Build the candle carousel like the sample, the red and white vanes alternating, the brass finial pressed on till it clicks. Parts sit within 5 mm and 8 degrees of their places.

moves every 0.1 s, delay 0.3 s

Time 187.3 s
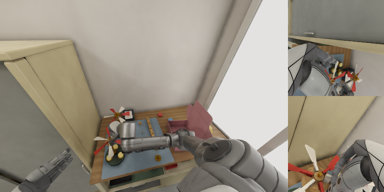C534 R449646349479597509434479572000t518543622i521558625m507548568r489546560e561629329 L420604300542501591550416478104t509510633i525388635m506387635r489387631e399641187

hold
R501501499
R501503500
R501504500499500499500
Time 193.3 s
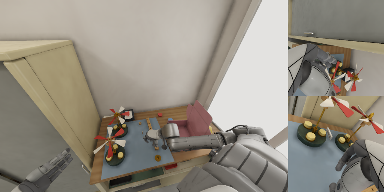C534 R514670345497600499415498552016t516528622i518574624m507547580r489543571e619601312 L420604300542501591550416478104t509510633i525388635m506387635r489387631e398640188

R514537491501507499500
R506527495501503499500
R501514498
R500504499
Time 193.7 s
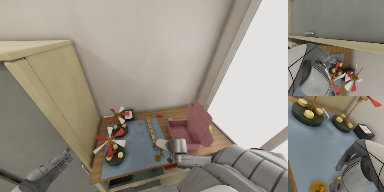C533 R527687340498600501426498567016t516528622i518574624m507547580r489543571e624611290 L419604300542501591550416478104t509510633i525388635m506387635r489387631e398641188

hold
hold
R500510499
R500521500
R500524500500501500500
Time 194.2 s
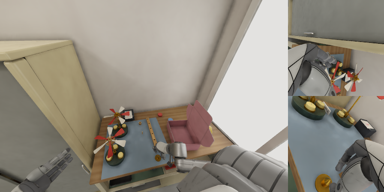C534 R528693339499600501427498568016t516528622i518574624m507547580r489543571e622615285 L419604300542501591550416478104t509510633i525388635m506387635r489387631e398641188

R500520499
R501512499
hold
hold
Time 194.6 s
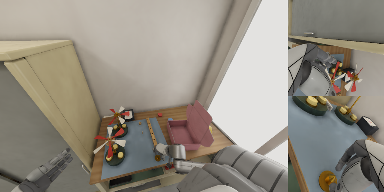C534 R528700339499600501427498569016t516528622i518574624m507547580r489543571e619619283 L419604300542501591550416478104t509510633i525388635m506387635r489387631e398641188

hold
Rt500503500i500497500
Rt501505500i500495500
hold
Rt501505500i501495500
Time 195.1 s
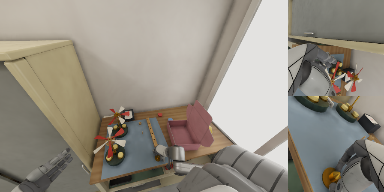C534 R528703339499600501427498569016t516528622i518573624m507547580r489543571e618621282 L419604300542501591550416478104t509510633i525388635m506387635r489387631e398641188

Rt501505500i501495500
Rt501505500i501495500
Rt500501500i500499500
Rt500504499i500496498m500500499r500500499
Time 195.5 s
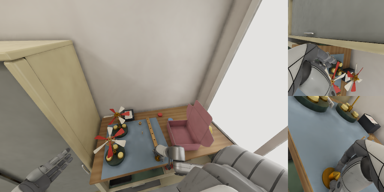C534 R528703339499600501427498569007t517534622i518568624m507547580r489543571e618621282 L419604300542501591550416478104t509510633i525388635m506387635r489387631e398641188

Rt500508497i501492496m500500497r500500497
Rt501511496i502489495m500500496
R500497499t501511496i502489495r500500497
R500493499t501511496i502489495m500500497r500500497
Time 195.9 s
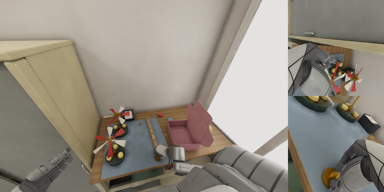C534 R528703339499600501427498569004t517536622i518566624m507547579r489543571e618621282 L419604300542501591550416478104t509510633i525388635m506387635r489387631e398641188

R498487501t501511496m500500497r500500497
R493479506t501511496m500500497r500500497
R486472512500499500500t501511497m500500497r500501497
R478466518t501511497m500500497r500501497
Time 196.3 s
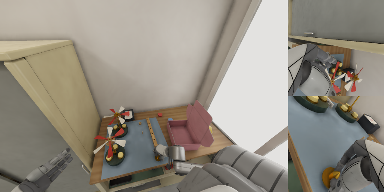C534 R528701339499600501428499569003t517537622i519565623m507547575r489543566e619621282 L419604300542501591550416478104t509510633i525388635m506387635r489387631e398641188

R472464521500498500500t501511497m500500497r500501497
R469463521t501511496m500500497r500501498
R467463519500498501500t501511496m500501498
R465463517500498501500t500511496r500502499e480495540
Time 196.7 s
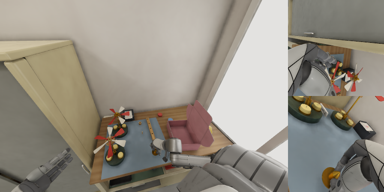C534 R521689346499600501427498568003t517537622i519565623m507547571r489544563e618618291 L419604300542501591550416478104t509510633i525388635m506387635r489387631e398641188

R464463514500498500500t500511496m500502499e476496539
R463463512500498500500t500511497
R461464510500498500500t500511497
R460464506500498500500t500511496
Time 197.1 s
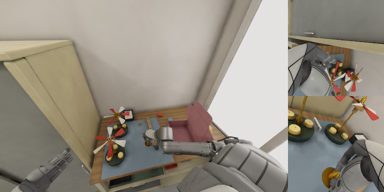C534 R507674354498600501425498566003t517537622i519565623m507548569r489546561e611616307 L420604300542501591550416478104t509510633i525388635m506387635r489387631e399641188

R460464503500498500500t500511496
R459465501t500511496
R459467498500498501500t500511496
R458468494t500511496
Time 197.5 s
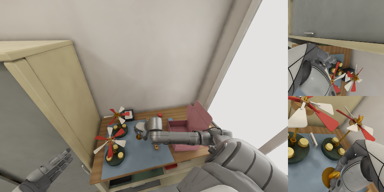C534 R490660358499600501423498564004t517537622i519565623m507549568r489547560e599617321 L420604300542501591550416478104t509510633i525388635m506387635r489387631e399641187

R457469491500498500500t500511496
R457471488500498500500t500511497
R457475483500498500500t500511497
R456479478500498500500t500511496
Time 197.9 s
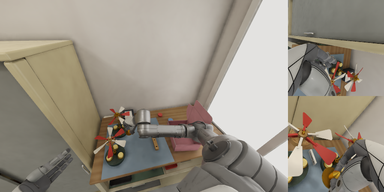C534 R472646357498600501422498562004t517537622i519565623m507549568r489547560e582618333 L420604300542501591550416478104t509510633i525388635m506387635r489387631e399641187

R459489476t500511496e453503507
R465502477500499501500t500511496
R476512481500499501500t500511496
R489516489t500511496
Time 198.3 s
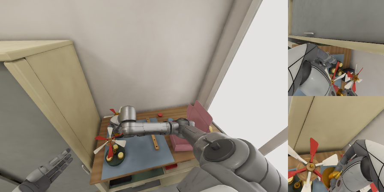C534 R454637349499600501420499560004t517537622i519565623m507549568r489547560e560618340 L420604300542501591550416478104t509510633i525388635m506387635r489387631e399641187

R497514495t500511496
R501507499t500511497
Rt500511497
Rt500511496
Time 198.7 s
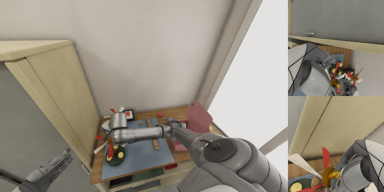C534 R445642343499600501419499559004t517537622i519565623m507549568r489547560e549622339 L420604300542501591550416478104t509510633i525388635m506387635r489387631e400641187

Rt500511496
R501501499t500511496
R502505500500500501500t500511496
R503508500t500511496
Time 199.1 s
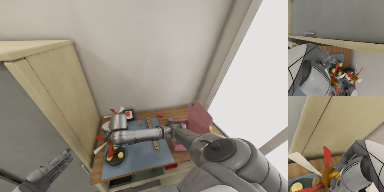C534 R445643343498600501419498559004t517537622i519565623m507549568r489547560e549623337 L420604300542501591550416478104t509510633i525388635m506387635r489387631e399641187

R502508500499500501500t500511496
R501505500t500511496
R501502499t500511496
R501500499t500511497
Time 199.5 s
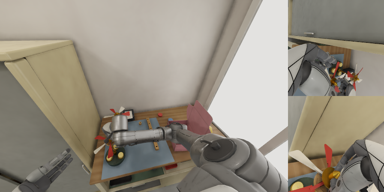C534 R445646343497600500419498559004t517537622i519565623m507549568r489547560e551624336 L420604300542501591550416478104t509510633i525388635m506387635r489387631e399641187

Rt500511497
Rt500511496
Rt500511496
R502499500t500511496
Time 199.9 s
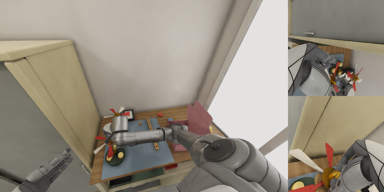C534 R445647343497600500419498559004t517537622i519565623m507549568r489547560e551624336 L420604300542501591550416478104t509510633i525388635m506387635r489387631e399641187

R503499501t500511496
R503501501t500511496
R502505500t500511496
R501508499t500511497
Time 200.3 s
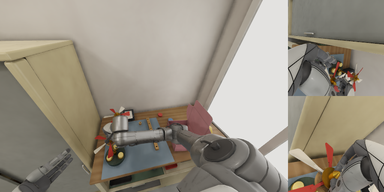C534 R445647344497600500419498559004t517537622i519565623m507549568r489547560e552624336 L420604300542501591550416478104t509510633i525388635m506387635r489387631e399641187

R501510499t500510497
R502512499t500510497
R502514500500500499500t500511497i502490497
R502514500
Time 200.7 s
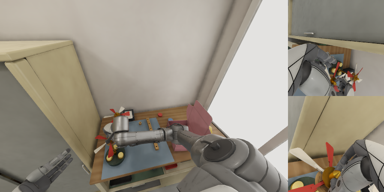C533 R445648344496600500419497559004t518537621i519565622m507549568r489547560e552625336 L420604300542501591550416478104t509510633i525388635m506387635r489387631e399641188

hold
R502509499
R502504499
R501500500
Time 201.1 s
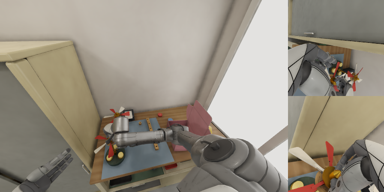C533 R445649345496600500419496559004t517536620i519564621m507549568r489547560e552625336 L420605301542501591550416478104t509510633i525388635m506387635r489387631e399641188

R501496500
R502494499
R502493498
R501494498t501511497i501489495
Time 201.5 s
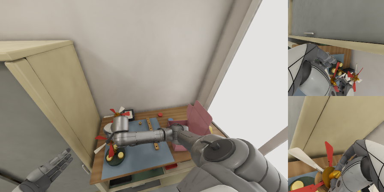C534 R445648344497600500419498559004t517536621i519564622m507549568r489547560e552625335 L420605300542501591550416478104t509510633i525388635m506387635r489387631e399641187

Rt501511496
R501498499t501511496
Rt501511496
Rt501511496
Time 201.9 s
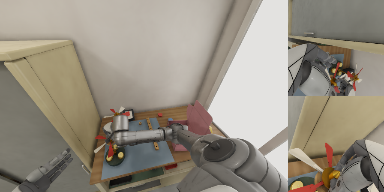C534 R446646344497600500419498559004t517537622i519564623m507549568r489547560e552624336 L420604300542501591550416478104t509510633i525388635m506387635r489387631e399641187

Rt501511496
Rt501511496
Rt500511496
R502499499t500511496
Rt500511496
Rt500511496
Rt500511496
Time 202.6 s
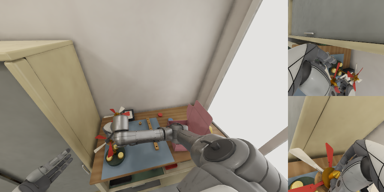C534 R446646344497600500419498559004t517537622i519564623m507549568r489547560e552624336 L420604300542501591550416478104t509510633i525388635m506387635r489387631e399641187

R501499499500499500500t500511496
R500499500500493500500t500511496
R500499500500487501500t500511496e509488511
R501499500500486501500t500511496
R501500501500487501500t500511496
R500500500500488501500t500511496
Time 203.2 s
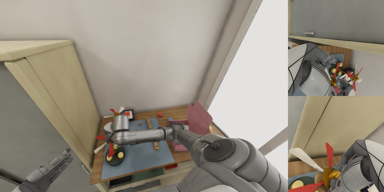C534 R446646344497600500417498555004t517537622i519564623m507549568r489547560e553623337 L420604300542501591550416478104t509510633i525388635m506387635r489387631e399641187

R500500500499488501500t500511496
R501500500499489501500t500511496i502488494
R501500500500490500500t500511496
R500501499500490500500t500511496
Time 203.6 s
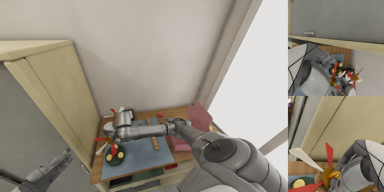C534 R446646344496600500408497538004t517537622i519564623m507549568r489547560e557619340 L420604300542501591550416478104t509510633i525388635m506387635r489387631e399641187

R500501500500490501500t500511497
R501500500t500511497
Rt500511497
Rt500511496i502489495
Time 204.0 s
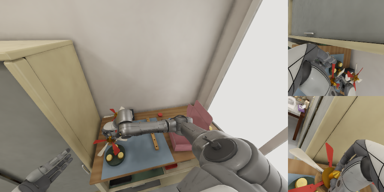C534 R445647344496600499403497523004t517537622i519564623m507549568r489547560e558615343 L420604300542501591550416478104t509510633i525388635m506387635r489387631e399641187

Rt500511496
Rt500511496
Rt499511496
Rt500506498i501494497
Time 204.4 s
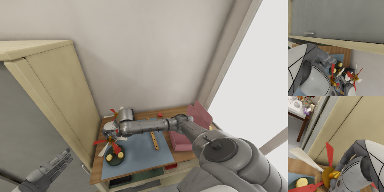C534 R445647345496600498402496518004t517536622i519564623m507549568r489547560e559614344 L420604300542501591550416478104t509510633i525388635m506387635r489387631e399641187

Rt500500501i500499500
Rt500499500i500501500
hold
Rt500499499i500501499
Ri500501500
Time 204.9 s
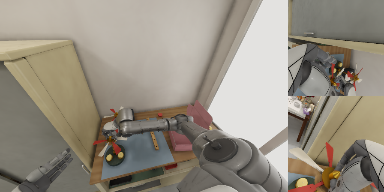C534 R445647345496600498402496518005t517536622i519565623m507549568r489547560e559614344 L420604300542501591550416478104t509510633i525388635m506387635r489387631e399641187

Rt499495500i499505500m500500501
Rt499494500i499506500m500499505r500498505
Ri499505500m500499506r500497507
Rt500498500m499500506r500497507
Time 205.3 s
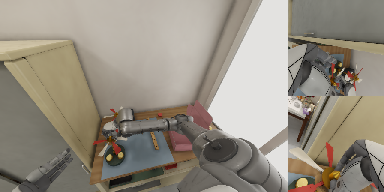C534 R445647345496600498402496518007t517534622i518567623m507549568r489547560e559614344 L420604300542501591550416478104t509510633i525388635m506387635r489387631e399641187

Rm499500506r500499506
Rm500499505
Rm500500502
Rm500500502r500500501
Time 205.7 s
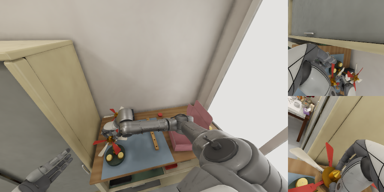C534 R445647345496600498402496518015t516528622i518572623m507548574r489543567e559614344 L420604300542501591550416478104t509510633i525388635m506387635r489387631e399641187

Rm500500502
R501493499t499496500i499504500
R501481499t499493500i499507500
R504475504501499500500t498490501i499510501
R509478513502498499500t498489505i499510505
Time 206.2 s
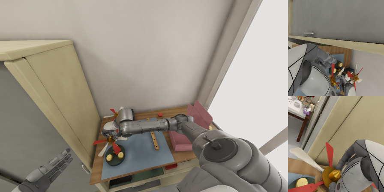C534 R445647345496600498402496518015t516529622i518573623m507547579r489543571e559614344 L420604300542501591550416478104t509510633i525388635m506387635r489387631e399641187

R517487523505497499500t498490507i500510507
R527494531508495499500i500506505
R534500533510493499500
R538503533511492499500
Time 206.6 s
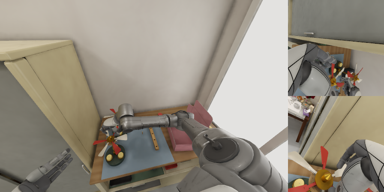C534 R447639347496600500402496517031t514519624i516584625m507547580r489543571e560608347 L420604300542501591550416478104t509510633i525388635m506387635r489387631e399641187

R541506530512492499500
R544507526512493499500
R545509522512493498500
R546510519512493498500
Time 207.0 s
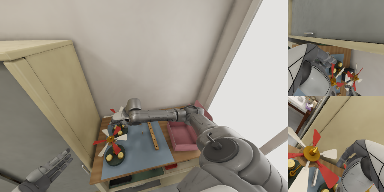C534 R460639361497599513400496507040t513513630i516590630m507547580r489543571e574600348 L420604300542501591550416478104t509510633i525388635m506387635r489387631e399640187

R547511515511493498500
R546512511510493499500
R539511506508495499500
R528510502
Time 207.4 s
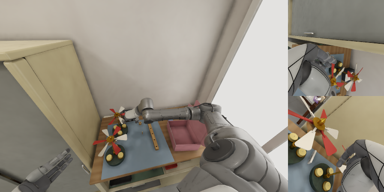C534 R479643372497595530400498496040t513512629i516590630m507547580r489543571e592593344 L420604300542501591550416478104t509510633i525388635m506387635r489387631e399641187

R515507500
R505503500
hold
R500499498501500500500
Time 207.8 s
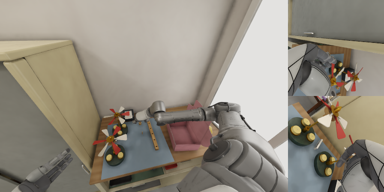C534 R495647376495591540401500488040t513512629i516590630m507547580r489543571e605586337 L420604300542501591550416478104t509510633i525388635m506387635r489387631e398641187

hold
hold
R500499499
hold
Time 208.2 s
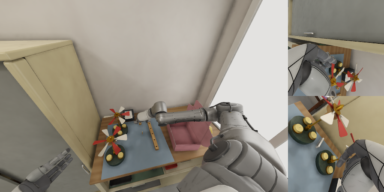C534 R497648377495591540401500488040t513512629i516590630m507547580r489543571e606586336 L420604300542501591550416478104t509510633i525388635m506387635r489387631e399641187

R499499499
R498499499
hold
hold
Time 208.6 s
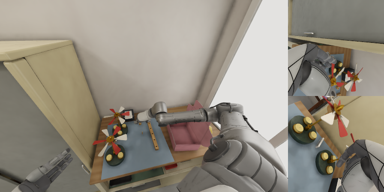C534 R497648377495591541401500488040t513512629i516590630m507547580r489543571e606586336 L420604300542501591550416478104t509510633i525388635m506387635r489387631e399641187

hold
hold
hold
hold
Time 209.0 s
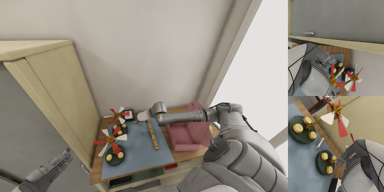C534 R496648377495591541401500488040t513512629i516590630m507547580r489543571e606586336 L420604300542501591550416478104t509510633i525388635m506387635r489387631e399641187

hold
hold
hold
hold
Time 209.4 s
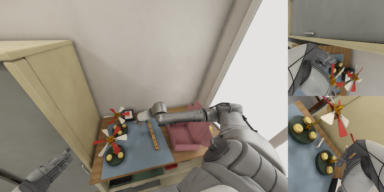C534 R496648377495591541401500488040t513512629i516590630m507547580r489543571e606586336 L420604300542501591550416478104t509510633i525388635m506387635r489387631e399641187

hold
hold
hold
hold
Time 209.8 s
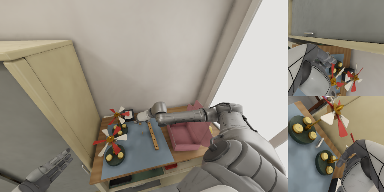C534 R496648377495591541401500488040t513512629i516590630m507547580r489543571e606586336 L420604300542501591550416478104t509510633i525388635m506387635r489387631e399641187

done
